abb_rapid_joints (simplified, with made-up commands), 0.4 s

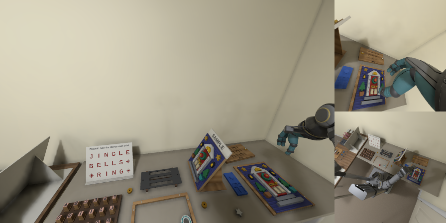R joints -65 -51 -65 66 -60 87 4, 303 -385 332, 0 0 -100, 82 -57 0, 43, tips 12 12 104, 20 67 105, 6 68 105. Torso joints 414. Base. Camera 30 142 642, 91 -15 -39, -17 -99 0
MoveAbsJ [-65.3,-50.6,-65.2,66.0,-60.4,86.9,4.1], v10, fine, tool0;
g_MoveTo 43.4;
Set_thumb [12.5,11.6,104.0];
Set_index [19.9,67.4,105.0];
Set_middle [5.8,67.6,105.2];
Set_torso [413.8];
Set_base [0.0,0.0,0.0];

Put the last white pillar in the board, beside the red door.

Stop;
